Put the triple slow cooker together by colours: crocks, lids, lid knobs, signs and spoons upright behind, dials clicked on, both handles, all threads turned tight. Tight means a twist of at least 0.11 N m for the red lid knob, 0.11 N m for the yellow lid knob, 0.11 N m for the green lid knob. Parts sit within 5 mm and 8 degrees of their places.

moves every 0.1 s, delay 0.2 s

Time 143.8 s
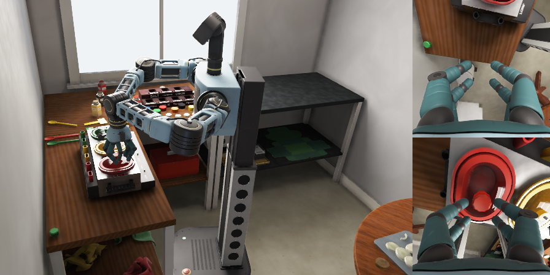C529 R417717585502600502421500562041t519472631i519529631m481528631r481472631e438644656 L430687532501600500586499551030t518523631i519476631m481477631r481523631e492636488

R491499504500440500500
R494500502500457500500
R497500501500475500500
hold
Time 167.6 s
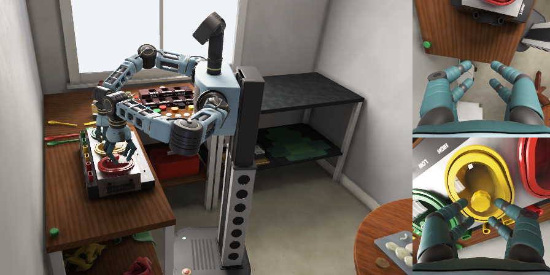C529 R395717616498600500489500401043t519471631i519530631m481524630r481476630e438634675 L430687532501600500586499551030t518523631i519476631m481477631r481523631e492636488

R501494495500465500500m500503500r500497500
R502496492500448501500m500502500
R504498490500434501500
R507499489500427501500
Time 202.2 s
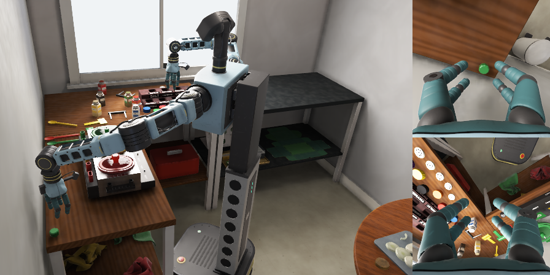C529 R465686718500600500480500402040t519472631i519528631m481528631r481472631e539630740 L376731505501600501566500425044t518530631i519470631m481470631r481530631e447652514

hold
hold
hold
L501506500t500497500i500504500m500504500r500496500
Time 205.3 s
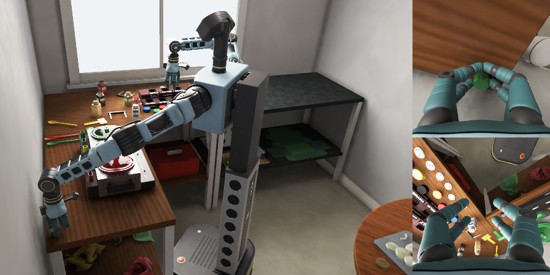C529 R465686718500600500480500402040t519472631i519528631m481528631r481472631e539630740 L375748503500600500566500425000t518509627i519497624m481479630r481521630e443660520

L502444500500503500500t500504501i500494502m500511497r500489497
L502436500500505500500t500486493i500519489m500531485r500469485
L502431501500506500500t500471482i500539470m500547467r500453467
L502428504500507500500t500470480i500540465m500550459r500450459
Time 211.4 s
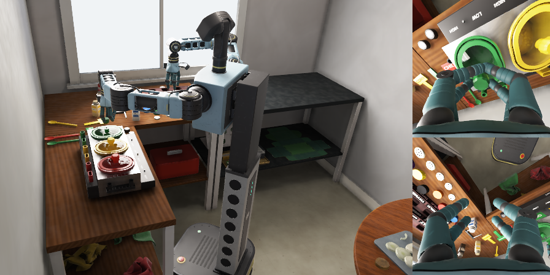C529 R465687719500600500480500402040t519472631i519528631m481528631r481472631e539630740 L392711650500600500492500400000t519508624i519499620m481480630r481520630e426649580

L501512498t500505503i500494503m500521492r500479492
L501510499t500510504i500486506m500512496r500489496
L501507499t500515505i500479508m500503499r500498499
Lt500499499i500501500m500522491r500478491
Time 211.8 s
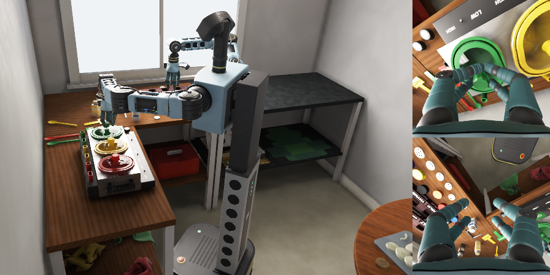C529 R465687719500600500480500402040t519472631i519528631m481528631r481472631e539630740 L392715650500600500492500400002t519513627i519494623m481479631r481521630e426651581

Lt500479489i500527482m500541475r500459475
Lt500466478i500542464m500551458r500449459
Lt500475484i500533472m500550459r500450460
Lt500485491i500520485m500546466r500454467
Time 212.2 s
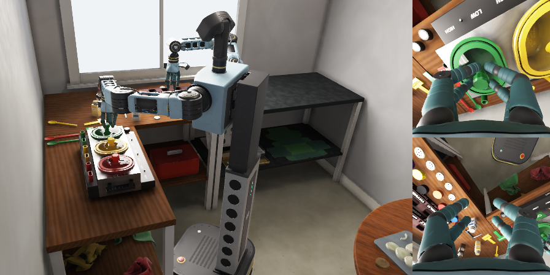C529 R465687719500600500480500402040t519472631i519528631m481528631r481472631e539630740 L392716650500600500492500400000t519508624i519499620m481480630r481520630e426652581

Lt500490495i500512492m500541474r500460475
Lt500496499i500505498m500534482r500467483
L500499498500501500500t500502501i500498501m500526488r500475489
L500500497500510500500t500507503i500490505m500517494r500484494
L499501495500523500500t500513505i500482507m500507498r500494498
L498502492500542500500t500509504i500487506m500510497r500490497
L496502490500558500500t500489495i500514492m500532484r500468484
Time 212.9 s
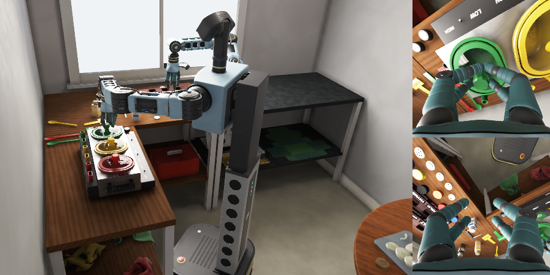C529 R465687719500600500480500402040t519472631i519528631m481528631r481472631e539630740 L392716650500600500490500401000t519511626i519497621m481479631r481521630e426652581

L494501490500569500500t500471482i500536472m500548465r500452465
L492501491500574500500t500469480i500539467m500551459r500450460
L490501493500576500500t500482488i500524480m500549462r500452463
L489501495500577500500t500488493i500515489m500544470r500457471
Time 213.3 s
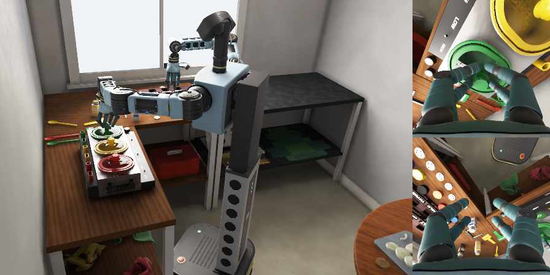C529 R465686719500600500480500402040t519472631i519528631m481528631r481472631e539630740 L391716647500600501440500420000t519508625i519498621m481479630r481520630e425652579

L489501497499577500500t500494497i500508495m500537478r500464479
L490501500499577500500t500499500i500501500m500530485r500471486
L490501502500576500500t500505503i500493504m500521492r500480492
L491501504500576500500t500511505i500485507m500512496r500489497
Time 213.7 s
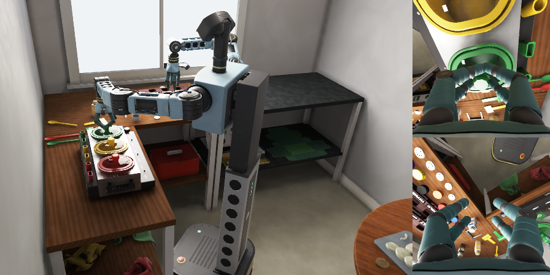C529 R465686719500600500480500402040t519472631i519528631m481528631r481472631e539630740 L387717646501600500400501503000t519509625i519499619m481479630r481520630e426652580

L493501506500576501500t500515506i500479509m500503500r500498500
L494501508500577501500t500499499i500501500m500522491r500478492
L496501509500577501500t500478488i500527482m500541475r500459475
L498501510500577500500t500466477i500542464m500551458r500449459
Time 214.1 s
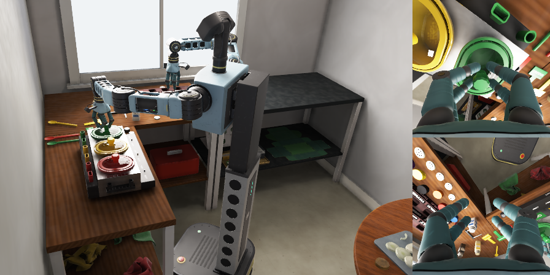C529 R465687719500600500480500402040t519472631i519528631m481528631r481472631e539630740 L384717647501600499428501570014t519518629i519488626m481479631r481521630e427652584

L501501509500576500500t500475483i500533471m500550459
L503501509501576500500t500485491i500520485m500546466r500454467
L506501508501576500500t500491495i500512493m500540475r500460475
L508501507501577500500t500496499i500505498m500534482r500467483
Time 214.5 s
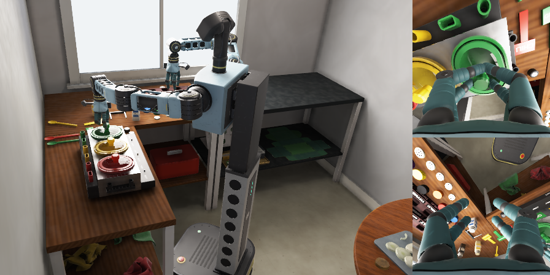C529 R465687719500600500480500402040t519472631i519528631m481528631r481472631e539630740 L383717651500600499516501599000t519508624i519500619m481480630r481520630e429653590

L509501505500577501500t500502502i500498502m500526489r500475489
L511501503500577501500t500508504i500490505m500516494r500484494
L511501501500576500500t500513505i500482507m500506498r500494498
L512501499500576500500t500508503i500488506m500510497r500490497
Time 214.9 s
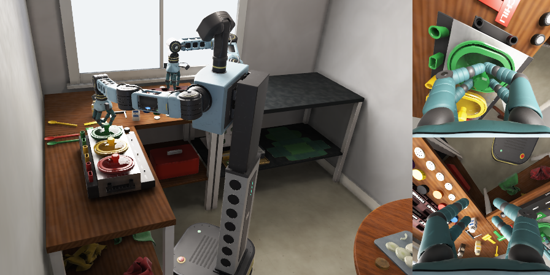C529 R465687719500600500480500402040t519472631i519528631m481528631r481472631e539630740 L385717654500600499585501553000t519510626i519498621m481479630r481521630e429653591

L511501496500576499500t500488494i500514492m500533484r500468484
L511501494501575499500t500470482i500537472m500548465r500452465
L509500493501566499500t500470480i500539467m500550459r500450460
L507500493500553500500t500482488i500525480m500548462r500451463
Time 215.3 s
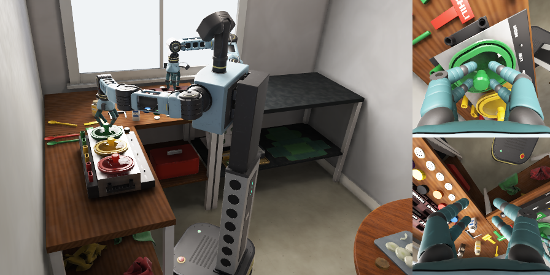C529 R465687719500600500480500402040t519472631i519528631m481528631r481472631e539630740 L389717654499600500596501472002t519512627i519493624m481480630r481521630e428652588

L504500494500534500500t500488493i500516489m500543471r500456471
L502500496500518500500t500493497i500509495m500537479r500463479
Lt500499500i500502499m500529486r500470486
Lt500505502i500494503m500521492r500479492
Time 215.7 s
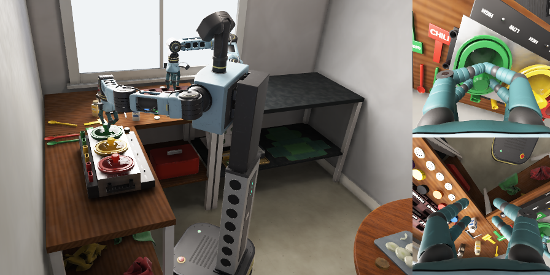C529 R465687719500600500480500402040t519472631i519528631m481528631r481472631e539630740 L391717653499600500566501425000t519508624i519499620m481480630r481520630e427652585

Lt500510504i500486506m500511496r500488496
Lt500515505i500479508m500502499r500497499
Lt500497499i500502499m500524490r500476490
Lt500490496i500512495m500527488r500473488
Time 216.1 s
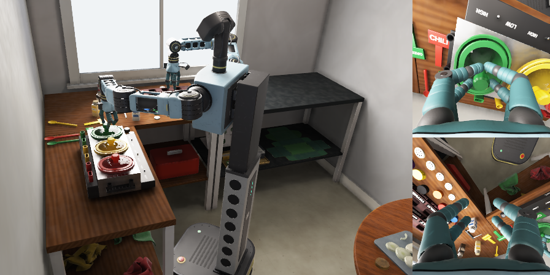C529 R465686719500600500480500402040t519472631i519528631m481528631r481472631e539630740 L391717653499600500563501423007t519515628i519492624m481479631r481521630e427652585

Lt500495498i500506498m500516494r500484494
Lt500513504i500484506m500499500r500501500
Lt500521505i500473508m500491501r500509501
Lm500490501r500510501
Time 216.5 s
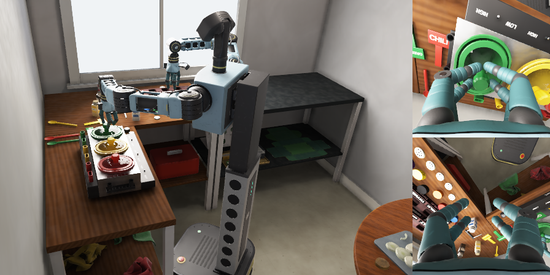C529 R465687719500600500480500402040t519472631i519528631m481528631r481472631e539630740 L391717653499600500564501423000t519511626i519495623m481479630r481521630e427652585

Lm500490501r500510501
L501500498t500502500i500495501m500495500r500504500
Lm500499500
Lr500499500
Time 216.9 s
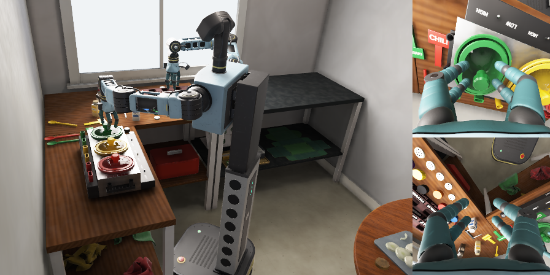C529 R465687719500600500480500402040t519472631i519528631m481528631r481472631e539630740 L391717653499600500564501423045t519531631i519470631m481470631r481531631e427652585

hold
Lt500499500i500501500
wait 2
L500492498
L498486497
L490481491
L482483485
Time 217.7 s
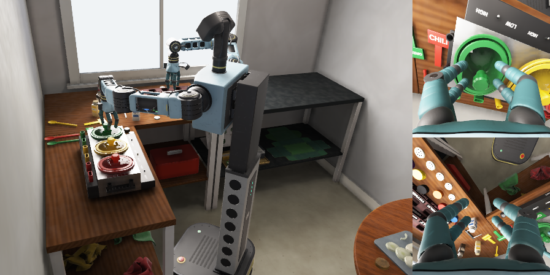C529 R465687719500600500480500402040t519472631i519528631m481528631r481472631e539630740 L391717653500600500564501423044t519530631i519470631m481470631r481530631e427652585

L480491483499500500500
L483501485
L489509490
L495512494
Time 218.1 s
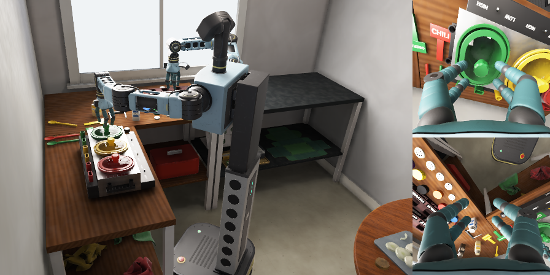C529 R465686719500600500480500402040t519472631i519528631m481528631r481472631e539630740 L386712649500600500564500423044t519530631i519470631m481470631r481530631e426650583

L499510497
hold
hold
hold
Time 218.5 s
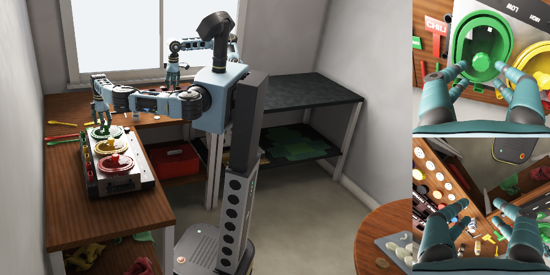C529 R465687719500600500480500402040t519472631i519528631m481528631r481472631e539630740 L384715647500600500564500423044t519530631i519470631m481470631r481530631e427652583

hold
L502499497500489500500t500497499i500505499m500505499r500495499
L504499496500476500500t500490498i500516496m500516496r500484496
L506499494501458500500t500495500i500508499m500508499r500492499
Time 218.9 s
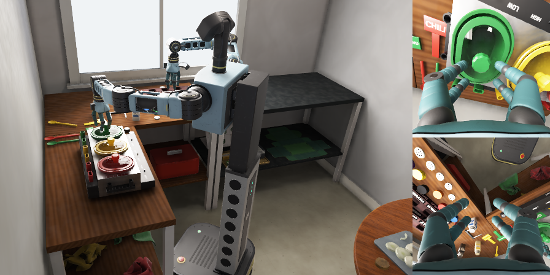C529 R465687719500600500480500402040t519472631i519528631m481528631r481472631e539630740 L384716647500600499564500423044t519530631i519470631m481470631r481530631e427652584

L509499493501444500500t500501501i500497501m500498501r500502501
L510499494500434500500t500505501r500508502
L512499495500429500500i500493501
L512499498500428500500i500497500e499497496
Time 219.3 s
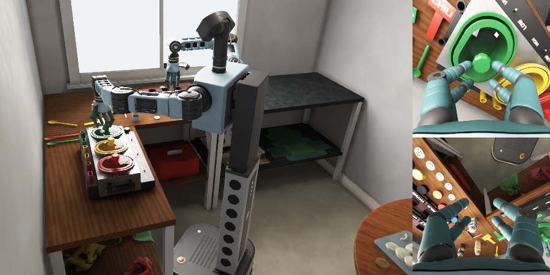C529 R465687719500600500480500402040t519472631i519528631m481528631r481472631e539630740 L386715645500600500595500468036t519527631i519474631m481475631r481525631e426652580

L512500500500428500500i500499500e500497497
L512500503500428500500
L511500504500428500500
L509499506500427500500
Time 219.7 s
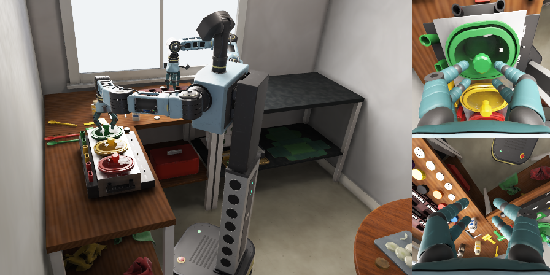C529 R465686719500600500480500402040t519472631i519528631m481528631r481472631e539630740 L389715646500600499589500546041t519529631i519471631m481472631r481528631e425651579

L507499508500427500500
L505499509501428500500
L503499510500428500500
L501499510500428500500
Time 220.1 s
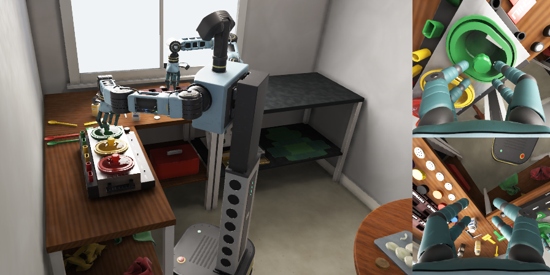C529 R465687719500600500480500402040t519472631i519528631m481528631r481472631e539630740 L392715649501600499528500596041t519529631i519471631m481472631r481528631e426651581

L500500510500428500500
L497500509500428501500
L495500508500428501500
L493499506500428500500
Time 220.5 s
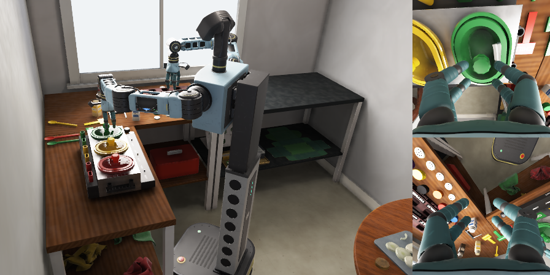C529 R465687719500600500480500402040t519472631i519528631m481528631r481472631e539630740 L391715652501600500450501587041t519529631i519471631m481472631r481528631e427651585

L492499505500428500500
L490499503500428500500
L490500501500427501500
L490500498500427501500
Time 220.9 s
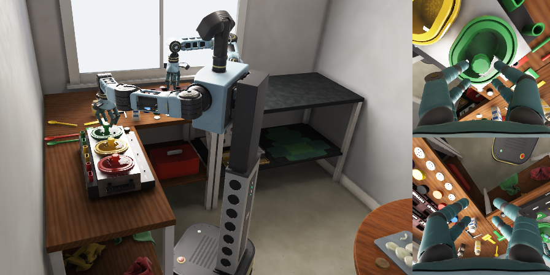C529 R465687719500600500480500402040t519472631i519528631m481528631r481472631e539630740 L388715654501600500403501525041t519529631i519471631m481472631r481528631e429652589

L490499496500429501500
L491499494500439500500
L494499495501452500500
L497500496501470500500
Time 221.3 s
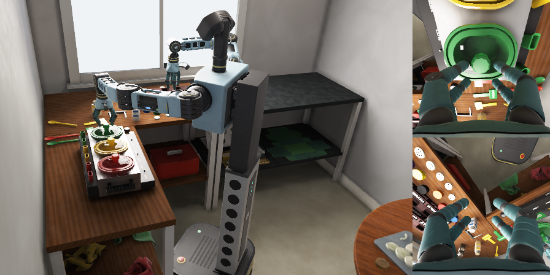C529 R465687719500600500480500402040t519472631i519528631m481528631r481472631e539630740 L385715654500600500410500456041t519529631i519471631m481472631r481528631e429652591

hold
L500499497500494500500
L501499498
hold
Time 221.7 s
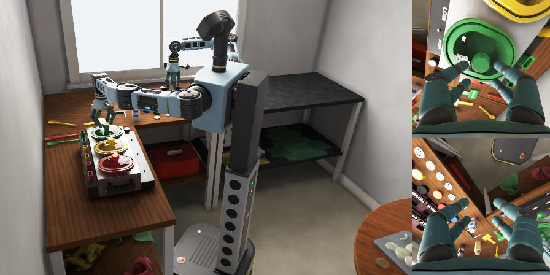C529 R465687719500600500480500402040t519472631i519528631m481528631r481472631e539630740 L384716653500600501430500429041t519529631i519471631m481472631r481528631e429652591

hold
Lt500489500i500512500m500511500r500489500
Lt500495499i500508498m500509498r500492498
Lt500482494i500527490m500528489r500473490
Lt500501500i500499500m500505500r500495500
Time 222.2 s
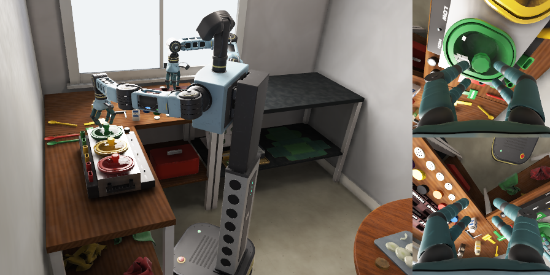C529 R465687719500600500480500402040t519472631i519528631m481528631r481472631e539630740 L384715653500600500431500428033t519524631i519475631m481476632r481525631e429652591

Li500498501r500499502
Lt500488497i500520493m500509497r500491497
Lt500472487i500541476m500532478r500468479
Lt500463478i500551459m500544460r500456461
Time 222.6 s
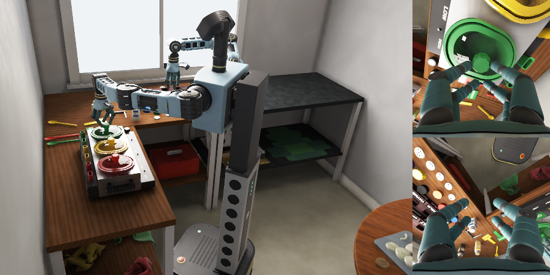C529 R465687719500600500480500402040t519472631i519528631m481528631r481472631e539630740 L384715653500600500431500428030t519523631i519477631m481486630r481515630e429652591

L502500498500507500500m500535467r500465468
L503501500500518500500t500464478i500551458m500535467r500465468
L506501501500534500500m500535468
L509501502500552500500
